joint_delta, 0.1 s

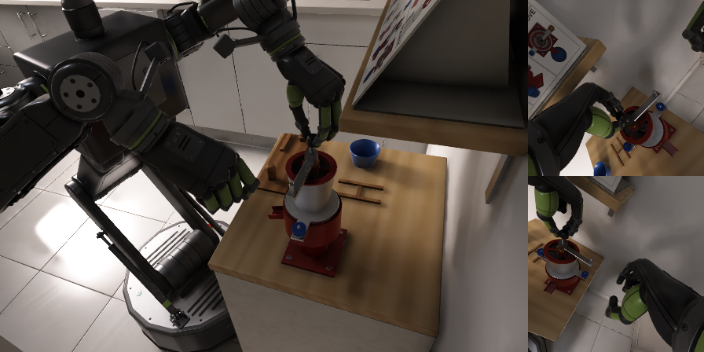R joints 94 43 -63 99 -99 84 -138, 520 -137 322, -5 16 -99, 96 29 0, 14, tips 18 26 107, 17 68 108, 6 43 74, -10 40 66, -21 39 60. L joints 117 25 -96 91 81 -77 65, 550 54 317, 2 -1 -100, -100 6 -2, 11, tips 15 -32 124, 24 -60 125, 6 -58 125, -10 -43 56, -22 -42 51. Torso joints 336. Base. Camera 817 -362 686, -51 53 -68, 78 61 -10

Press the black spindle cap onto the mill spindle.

R500500500500500500500501t500499500i500501500m500500499r500500500l501500500 L502498495510491496507489t502489497i498507498m500504498r500500500l500500500 B500500500
